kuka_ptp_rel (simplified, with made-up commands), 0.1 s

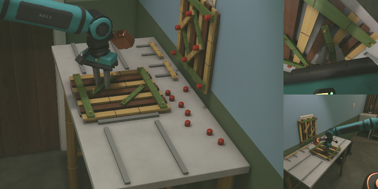R joints 3 14 98 1 61 -30, 802 -40 35, 11 0 -99, -44 90 -5, 27. Camera 56 -1249 853, 52 68 -52, 81 -58 4

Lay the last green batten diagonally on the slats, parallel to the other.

PTP_REL {A1 -0.43, A2 0.04, A3 -1.40, A4 -0.51, A5 1.04, A6 -0.41}
